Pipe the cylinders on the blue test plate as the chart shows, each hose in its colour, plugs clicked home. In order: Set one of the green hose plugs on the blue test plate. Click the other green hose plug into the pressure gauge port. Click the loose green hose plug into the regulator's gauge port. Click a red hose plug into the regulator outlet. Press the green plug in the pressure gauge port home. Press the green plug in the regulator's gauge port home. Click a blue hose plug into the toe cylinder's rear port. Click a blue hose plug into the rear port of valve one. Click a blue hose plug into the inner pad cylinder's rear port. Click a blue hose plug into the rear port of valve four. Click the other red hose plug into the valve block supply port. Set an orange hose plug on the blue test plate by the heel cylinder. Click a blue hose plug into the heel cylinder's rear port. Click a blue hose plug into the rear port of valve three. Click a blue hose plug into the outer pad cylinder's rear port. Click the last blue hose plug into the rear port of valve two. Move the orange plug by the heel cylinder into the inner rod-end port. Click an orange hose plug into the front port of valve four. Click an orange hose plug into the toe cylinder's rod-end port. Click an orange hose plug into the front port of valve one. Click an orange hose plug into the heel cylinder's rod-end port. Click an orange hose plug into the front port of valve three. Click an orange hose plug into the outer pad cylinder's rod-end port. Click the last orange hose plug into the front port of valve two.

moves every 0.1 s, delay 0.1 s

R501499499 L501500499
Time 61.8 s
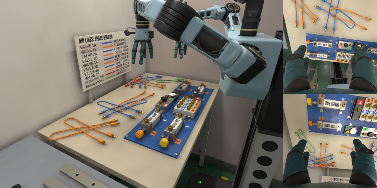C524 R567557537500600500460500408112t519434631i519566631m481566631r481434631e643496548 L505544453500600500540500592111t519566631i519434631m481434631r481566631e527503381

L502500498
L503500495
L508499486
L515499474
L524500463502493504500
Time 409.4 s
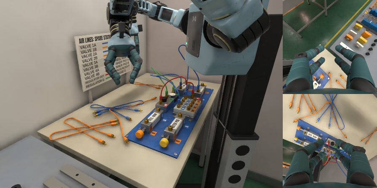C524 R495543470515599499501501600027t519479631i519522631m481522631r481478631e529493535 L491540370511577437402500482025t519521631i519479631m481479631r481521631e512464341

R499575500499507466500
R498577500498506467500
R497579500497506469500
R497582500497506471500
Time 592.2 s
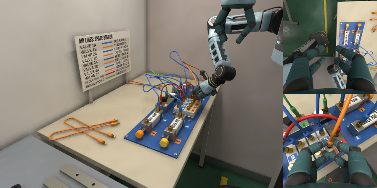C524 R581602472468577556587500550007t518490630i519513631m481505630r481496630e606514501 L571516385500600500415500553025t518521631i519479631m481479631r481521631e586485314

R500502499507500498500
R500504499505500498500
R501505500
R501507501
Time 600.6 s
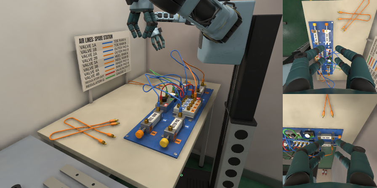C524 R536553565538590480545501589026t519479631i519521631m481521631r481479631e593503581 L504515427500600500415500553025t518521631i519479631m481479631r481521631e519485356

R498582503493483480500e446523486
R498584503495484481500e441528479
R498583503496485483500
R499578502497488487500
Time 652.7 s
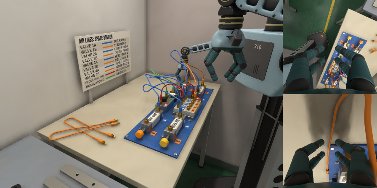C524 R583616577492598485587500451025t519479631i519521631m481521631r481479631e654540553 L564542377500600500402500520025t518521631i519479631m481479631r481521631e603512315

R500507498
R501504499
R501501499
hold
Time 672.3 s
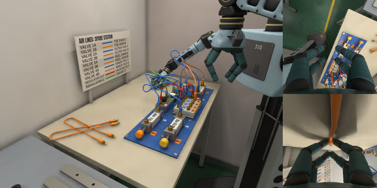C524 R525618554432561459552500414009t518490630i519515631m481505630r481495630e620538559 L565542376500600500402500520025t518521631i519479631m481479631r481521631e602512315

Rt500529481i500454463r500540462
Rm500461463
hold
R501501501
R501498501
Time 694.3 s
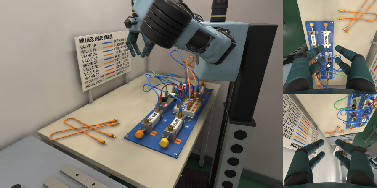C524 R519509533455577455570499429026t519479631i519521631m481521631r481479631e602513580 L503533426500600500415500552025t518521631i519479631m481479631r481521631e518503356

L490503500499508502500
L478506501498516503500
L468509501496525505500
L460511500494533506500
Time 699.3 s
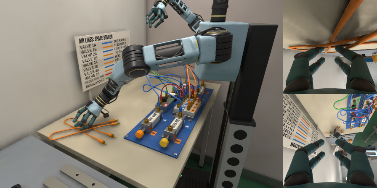C524 R520509533454577455570500429026t519479631i519521631m481521631r481479631e602513580 L427618427431561462548500412025t518521631i519479631m481479631r481521631e499536398

hold
hold
Lt501501501
Lt501496501i500505500m500505500r500494500
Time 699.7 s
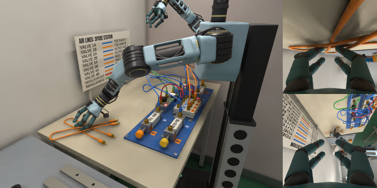C524 R520509533454577455570500429026t519479631i519521631m481521631r481479631e602513580 L427618427431561462548500412025t518521631i519479631m481479631r481521631e499536399

hold
L500501499t500495500i500505500m500505500
Lt500493500i500505500m500505500r500494500
Lt500493499i500505500m500505500r500494500
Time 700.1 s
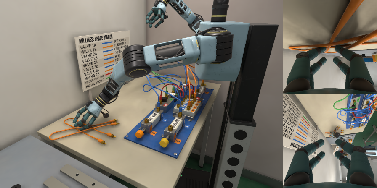C524 R520509533454577455570500429026t519479631i519521631m481521631r481479631e602513580 L427618427431561462548500412019t518518632i519483631m481484631r481516631e499536399

Lt500494500i500505500m500505500
L501500499t500494500i500505500m500505500r500494500
Lt500495500i500506500m500505500r500494500
Lt500494500i500506500m500505500r500494500
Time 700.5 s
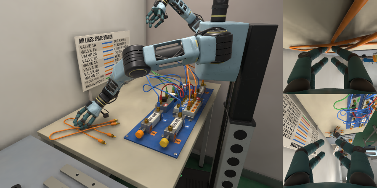C524 R520509533454577455570500429026t519479631i519521631m481521631r481479631e602513580 L426618427431561462548500412008t518511631i519487631m481489631r481510631e499536399

Lt500494500i500506500m500505500r500494500
Lt500493499i500507499m500505500r500494500
Li500508499m500506500
Lt500497498i500504498m500507499r500494499
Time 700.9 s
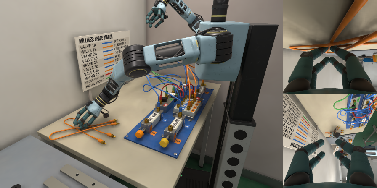C524 R520509533454577455570500429026t519479631i519521631m481521631r481479631e602513580 L427617427431561462548500412003t518508633i519488633m481492632r481506632e499536399

Lt500490495i500514494m500512494r500487494
Lt500476487i500532480m500530480r500469479
Lt500466476i500545463m500543462r500456460
Lt500463472i500548456m500545456r500454453
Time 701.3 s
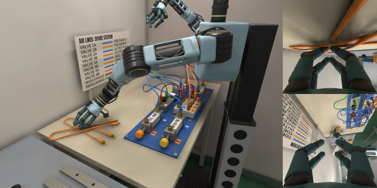C524 R520509533454577455570500429026t519479631i519521631m481521631r481479631e602513580 L427618427431561462548500412002t518507632i519489632m481494632r481505633e499536399

Li500548457m500544457r500455454
Lt500464473
hold
hold
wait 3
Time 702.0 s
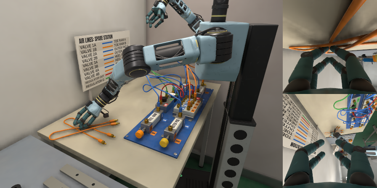C524 R520509533454577455570500429026t519479631i519521631m481521631r481479631e602513580 L427618427431561462548500412001t518507632i519490632m481495632r481504632e499536399

hold
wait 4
L499500498
L495499497
L487497493
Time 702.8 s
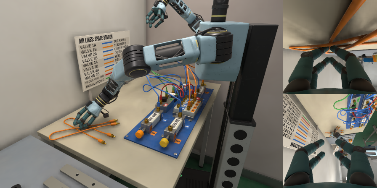C524 R520509533454577455570500429026t519479631i519521631m481521631r481479631e602513580 L426618427431561462548500412001t519507632i519490632m481495632r481504632e499536399

L478493490500499500500
L467488486500498500500t500465475i500545461m500542461r500457458
L458482482500497500500t500470480i500540470m500537470r500462468
L454475480500496500500t500473483i500536475m500533475r500465473
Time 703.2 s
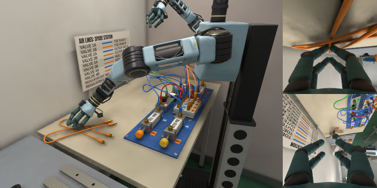C524 R520509533454577455570500429026t519479631i519521631m481521631r481479631e602513580 L418615424432562461550500413001t519507632i519490632m481495632r481504632e499537400

L456470480500495501500t500470480i500540470m500537470r500462468
L466471485500496501500t500467477i500543465m500540465r500458463
L477474489500496501500t500465474i500546460m500543460r500456457
L487481493500497500500t500464472i500547457m500544457r500455454e502499519
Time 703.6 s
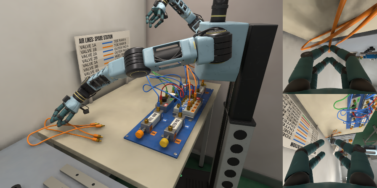C524 R520509533454577455570500429026t519479631i519521631m481521631r481479631e602513580 L404607418434562457554500416001t519507632i519490632m481495632r481504632e500539405

L490482494t500465475i500545461m500542461r500457458e502491522
L492482496500498501500t500470480i500540470m500537470r500462468e503490521
L495484497t500475486i500533479m500530479r500468477e501492515
L499490499t500473484i500536476m500533476r500465474e501497508
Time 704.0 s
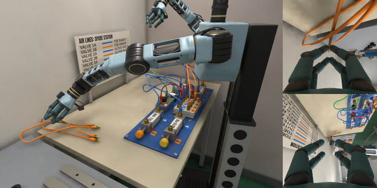C524 R520509533454577455570500429026t519479631i519521631m481521631r481479631e602513580 L400601416435562456556500417001t518507632i519490632m481495632r481504632e501536412

Lt500477487i500532481m500529481r500470479e501500504
Lt500479489i500528484m500525484r500473483
L502499498
hold
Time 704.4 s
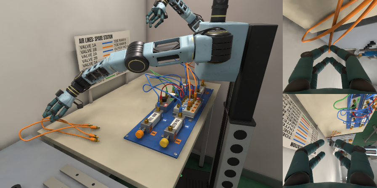C524 R520509533454577455570500429026t519479631i519521631m481521631r481479631e602513580 L400600416435561455557500418001t518507632i519490632m481494632r481504632e501535413

Lm500526484
Lt500480490i500527485m500525485r500475484
Lt500490494i500517491m500514491r500486491
Lt500505497i500500497m500496497r500506497
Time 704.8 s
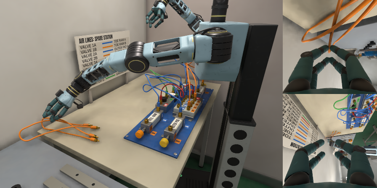C524 R520509533454577455570500429026t519479631i519521631m481521631r481479631e602513580 L400600416435561455557500418001t518507632i519490632m481494632r481504632e501535413

Lt500513499i500490499m500486499r500516499
Lt500514499i500488499m500485500r500516499
Lt500512500m500488501
Lt500504500i500495500r500506500
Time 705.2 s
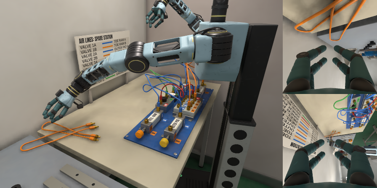C524 R520509533454577455570500429026t519479631i519521631m481521631r481479631e602513580 L400600416435561455557500418021t518519631i519482631m481483631r481517631e501535413

hold
hold
hold
hold
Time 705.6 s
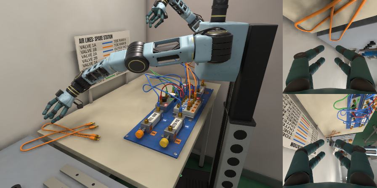C524 R520509533454577455570500429026t519479631i519521631m481521631r481479631e602513580 L400600416435561455557500418026t518522631i519479631m481479631r481520631e501535413

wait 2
L503497499
L504494500
L507487501e496484490
L510478504e496475484
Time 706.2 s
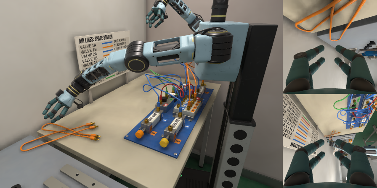C524 R520509533454577455570500429026t519479631i519521631m481521631r481479631e602513580 L400599417435561455557500418026t518521631i519479631m481479631r481521631e500534413

L515466507e494466478
L517461509e497466477
L515465509e499474482
L511474506e499486488
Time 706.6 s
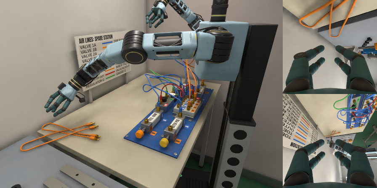C524 R520509533454577455570500429026t519479631i519521631m481521631r481479631e602513580 L404591419435561455557500418026t518521631i519479631m481479631r481521631e499524406

L506485503e500494495
R500500499
hold
hold
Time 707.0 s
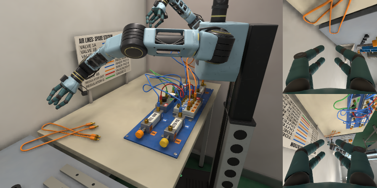C524 R520509533454577455570500429026t519479631i519521631m481521631r481479631e602513580 L407584420435561455557500418026t518521631i519479631m481479631r481521631e499519403

hold
L506496499501497499500
L512493498502492498500
L521487497504484496500e500499501
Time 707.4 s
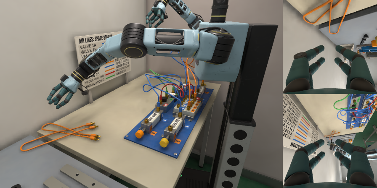C524 R520509533454577455570500429026t519479631i519521631m481521631r481479631e602513580 L407584420436562454558500419026t518521631i519479631m481479631r481521631e499519403

L530482496506475494500e500499505
L538477495509465492500
L542475494511458491500
L544476494514454491500
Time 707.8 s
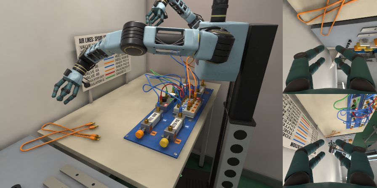C524 R520509533454577455570500429026t519479631i519521631m481521631r481479631e602513580 L417578419455569444579501439026t518521631i519479631m481479631r481521631e499517403

L544477494515453492500
L544478493516452495500
L544478493516452497500
L545478493516451499500
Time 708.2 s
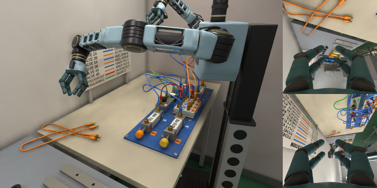C524 R519510533454577455570499429026t519479631i519521631m481521631r481479631e602513580 L432571418491582443599501487026t518521631i519479631m481479631r481521631e499516406

L545477493516451501500e502485466
L546477493516451503500e505483453
L547477495516451505500e510482444
L549476496515452507500
